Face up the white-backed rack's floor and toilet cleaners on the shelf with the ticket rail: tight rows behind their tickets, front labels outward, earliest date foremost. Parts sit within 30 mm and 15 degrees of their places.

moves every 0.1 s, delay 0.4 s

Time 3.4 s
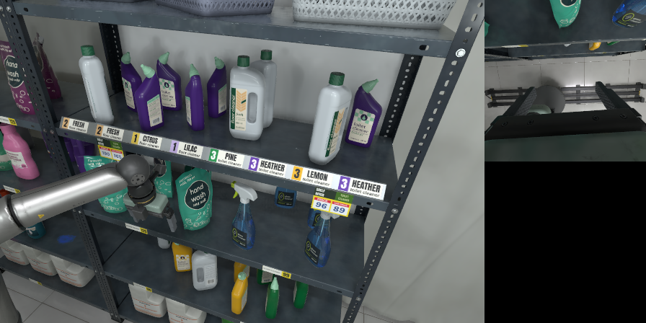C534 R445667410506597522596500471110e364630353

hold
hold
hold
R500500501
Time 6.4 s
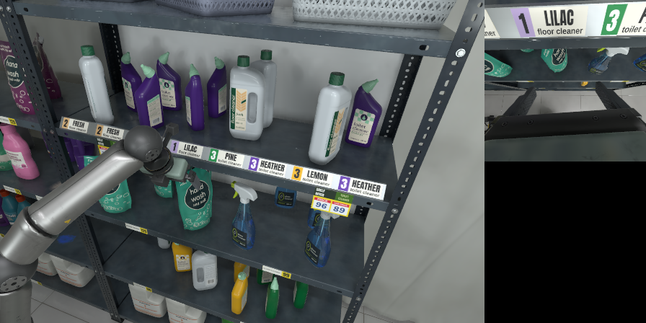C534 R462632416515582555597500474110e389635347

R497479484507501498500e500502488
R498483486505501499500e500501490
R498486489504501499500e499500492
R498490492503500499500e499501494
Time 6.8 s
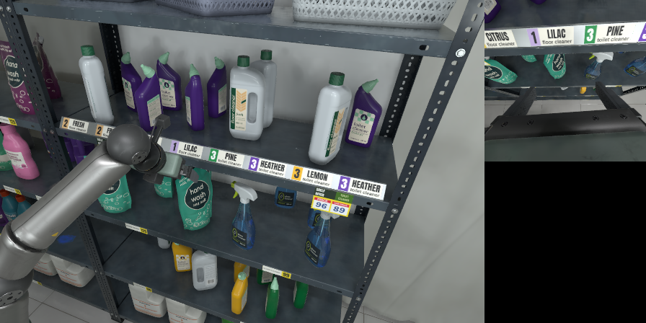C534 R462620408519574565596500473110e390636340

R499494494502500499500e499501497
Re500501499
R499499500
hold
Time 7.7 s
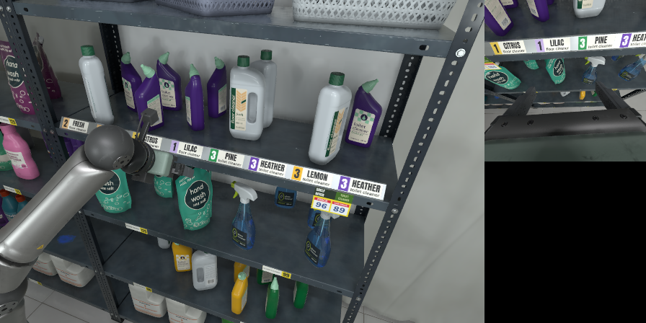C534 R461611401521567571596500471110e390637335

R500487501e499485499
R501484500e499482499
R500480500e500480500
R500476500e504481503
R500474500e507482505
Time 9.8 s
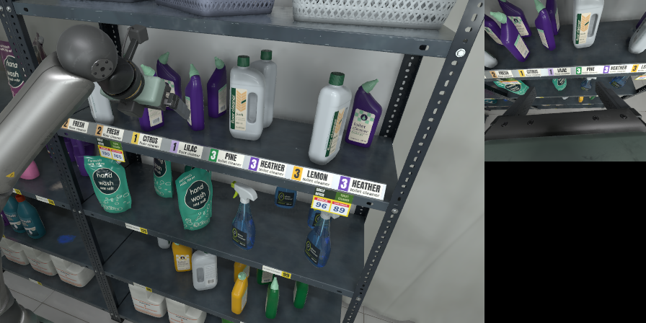C534 R461572401521567571596500472110e392599336

R500480500e500480500
R500479500e501480501
R500479500e501480501
R500480500e500480500
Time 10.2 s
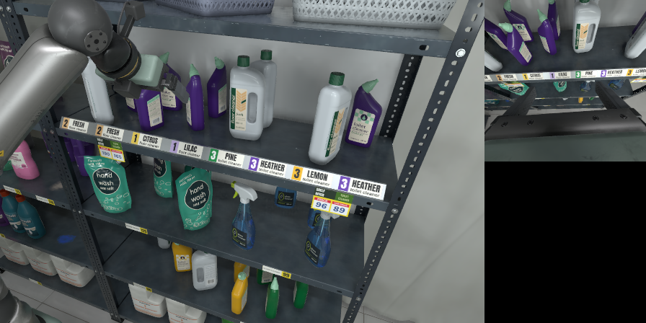C534 R461563401521567571596500471110e392590336

R500481500e499480499
R500481500e499480499
R500480500e499480499
R500482500e497479498
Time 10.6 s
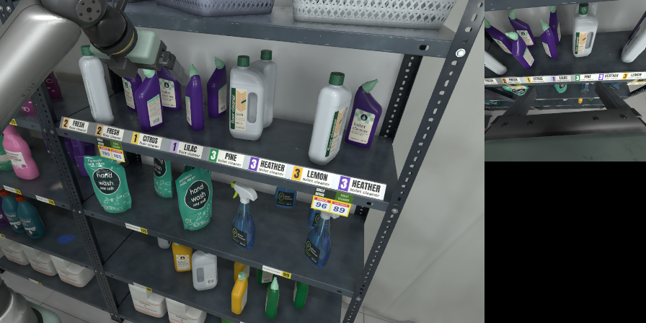C534 R461553401521567571596500471110e392581337

R500486500e493478495
R500490500e494484496
R500494500e498493499
hold
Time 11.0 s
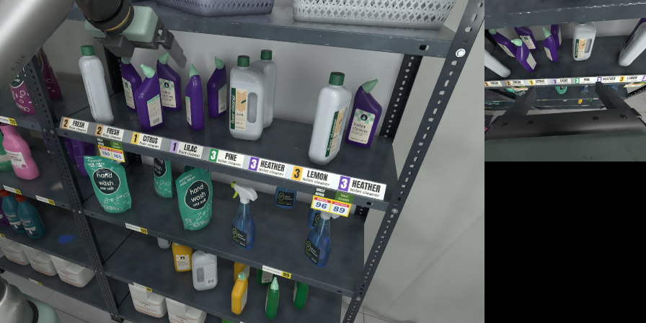C534 R461545401521567571596500472110e392572336

hold
R494501504502497499460
R487503510504494499460
R479506517506490499467
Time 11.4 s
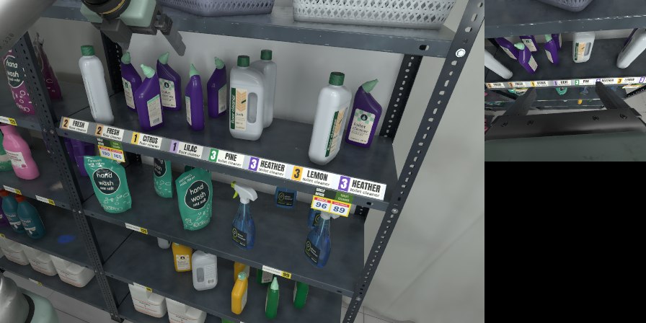C534 R461540401521567571596500471110e390565335

R475508524508487499500
R473509528510485499500
R472509531511485499500
R472509533510485500500
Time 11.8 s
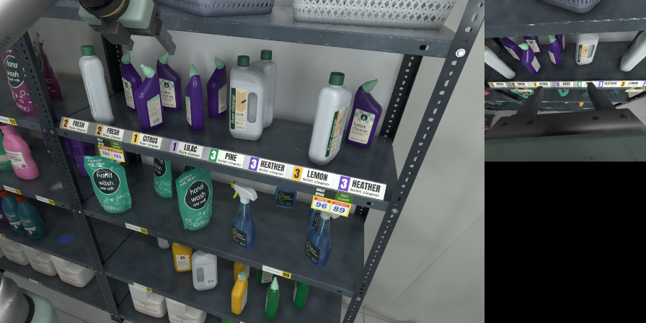C534 R458541403518565574597500476070e386564333

R474509532510486501500
R481507526508489501500
R487504517505493501500
R493502509503496501500
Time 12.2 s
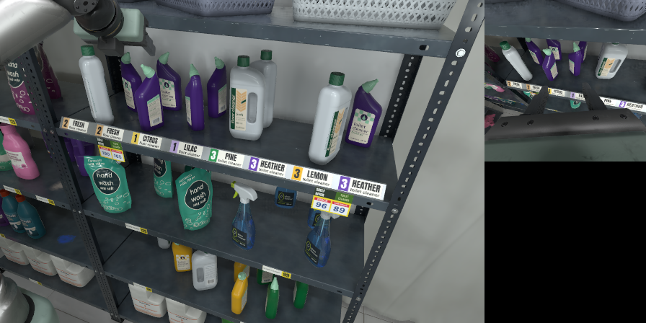C534 R446545415502553585600501497062e381564326

hold
hold
hold
R500500501 B500501500
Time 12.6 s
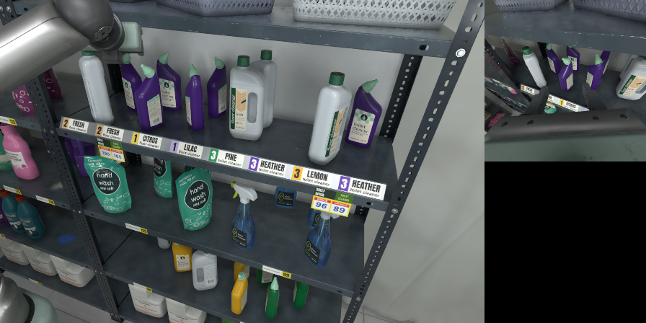C534 R436548426487543589599502514062e384566322

B500510500
B500525500
B500538500
B500542500
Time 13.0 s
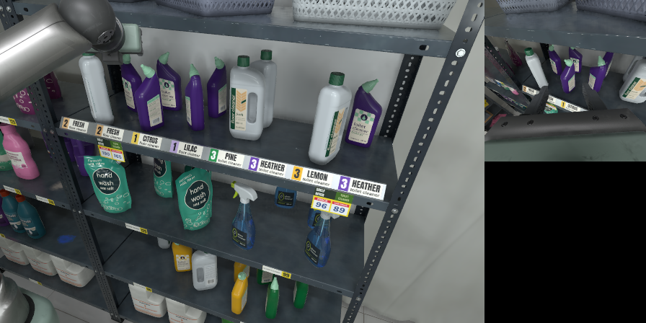C534 R436548427485542590599502515062e385567321

B500536500
B499521500
hold
hold
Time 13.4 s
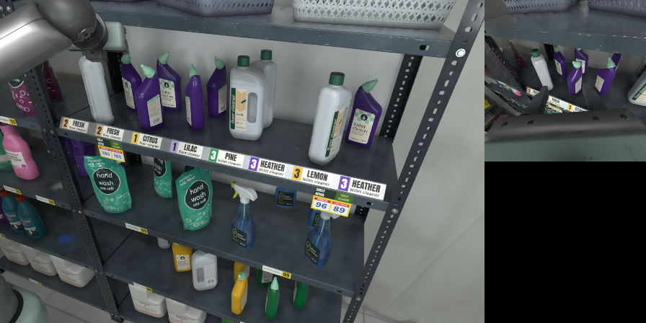C534 R424548431485542590599502515062e376567325

hold
hold
hold
hold
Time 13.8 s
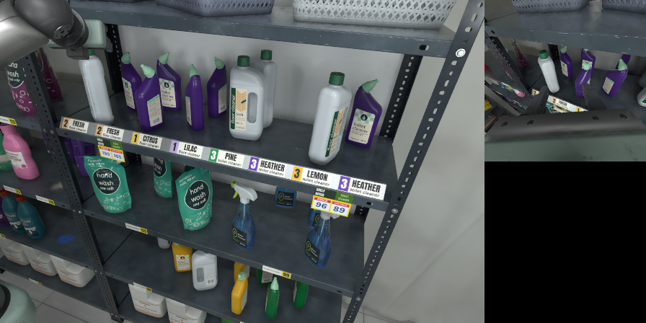C534 R417548433485542590599502515062e366567328

hold
R496502507502498500500
R491504515504495501500
R486507524507492502500
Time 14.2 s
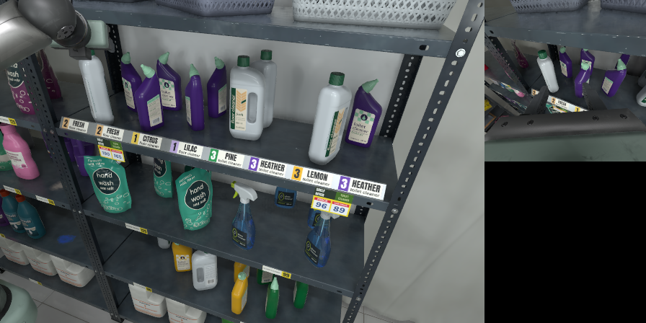C534 R417548434485542590599502515062e366567328

R482510531509489502500
R480511536510488503500
R480511538511487504500
R480512537512487504500
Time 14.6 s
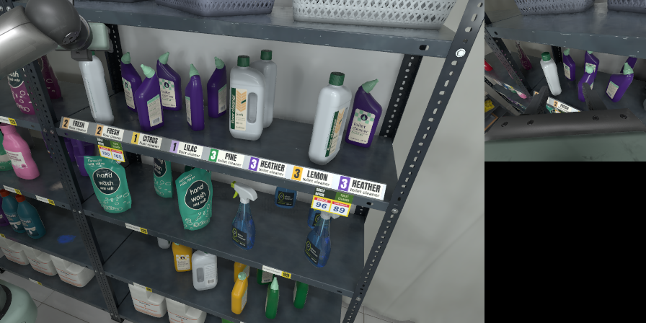C534 R414549438480537591598502521062e368567328

R482512538512488504500
R483512539511488505500e539519520
R483513539511488505500
R484514538511489505500
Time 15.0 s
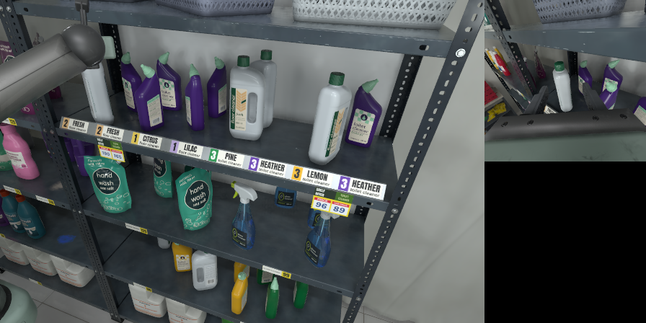C534 R405554454461521589592503540062e380572329

R486513536511490505500
R489510529508493505500
R493507520505496503500
R497503509503498501500
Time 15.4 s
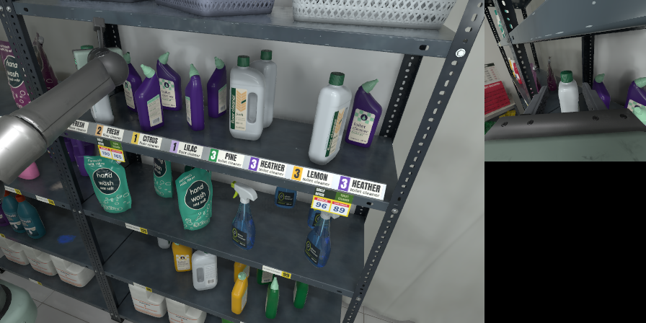C534 R396560471443502582582501557062e398581338

R500501502
hold
hold
hold
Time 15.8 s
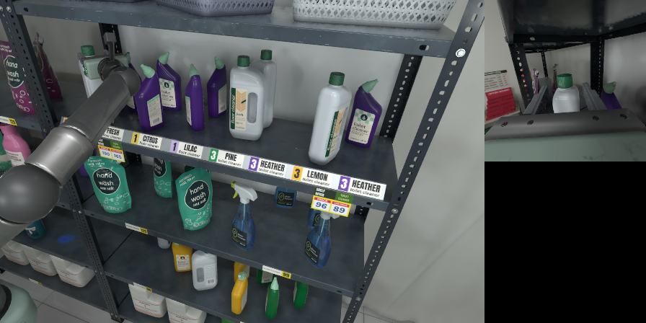C534 R391564482436490576576500565062e411592351

hold
hold
R501500500
hold
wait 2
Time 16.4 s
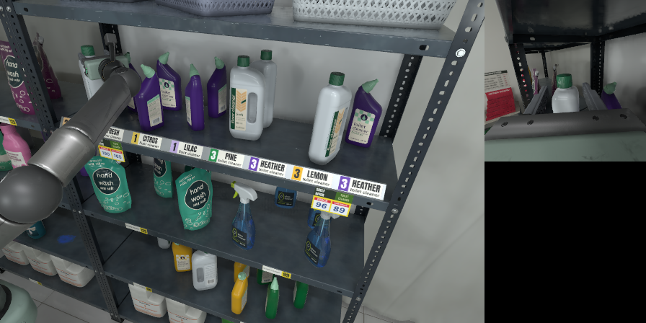C534 R391564482436490576576500565062e412593352

R496497504
R491494510
R485494516
R483495519
R485497519
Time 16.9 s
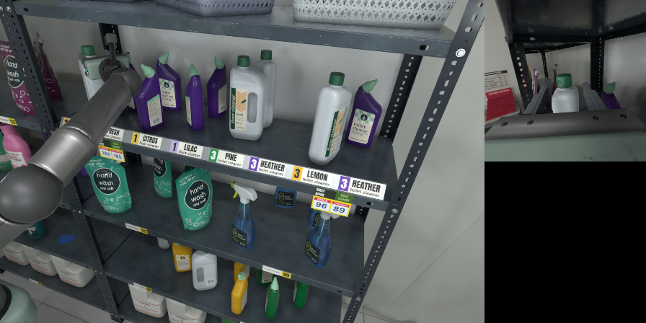C534 R392564482436490576576500565062e412593352

R488500516
R492502510
R496502504
R499502501
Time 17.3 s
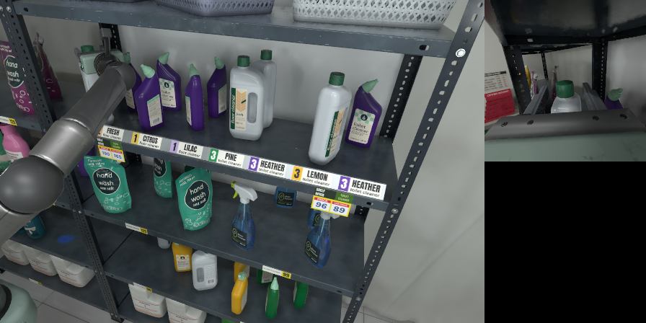C534 R386562488436490576576500565062e410591357

hold
hold
R500499500500500500460
R501500500500500500460
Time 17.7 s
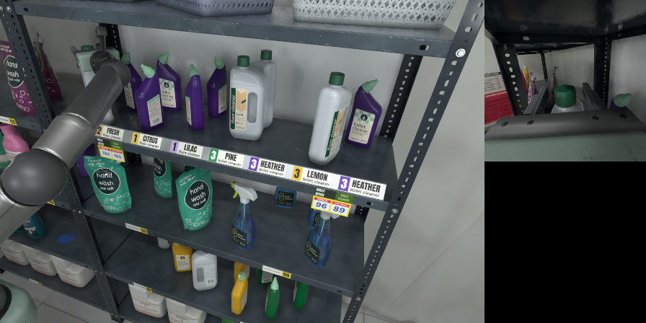C534 R382562493436490576576500565062e410591361

R500500500500500500460
R501500500500500500490
R500499500500500500490
R500495500500500500490
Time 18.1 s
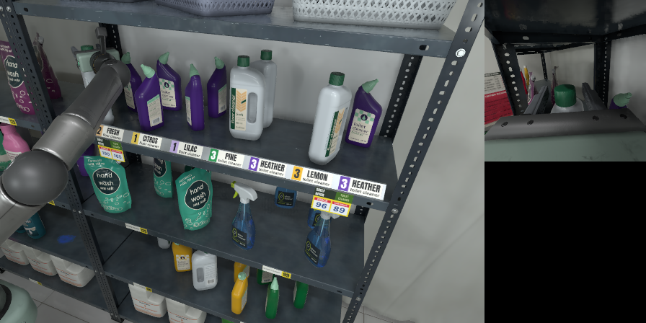C534 R382562493436490576576500565047e410591361

R500490500
R499489499
hold
R500496500
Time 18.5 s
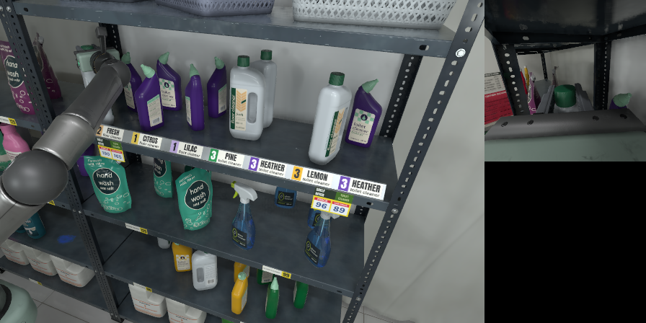C534 R382562493436490576576500565034e410591362

hold
hold
hold
hold
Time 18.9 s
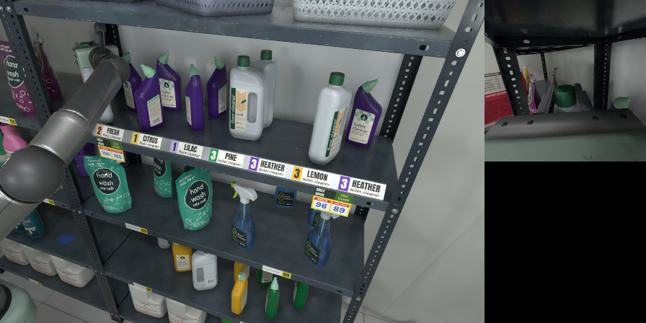C534 R381560493436490576576500565034e408589362

R505494497501503501500
R511490494501506501500
R518486489501511500500
R523483485501514500500
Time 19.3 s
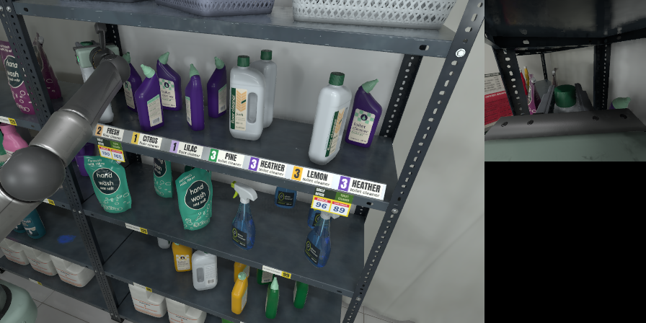C534 R382560493436490576576500565034e408589362

R525482480501516500500
R527483477500517500500
R525485473500516500500
R523487471500515501500e475487467
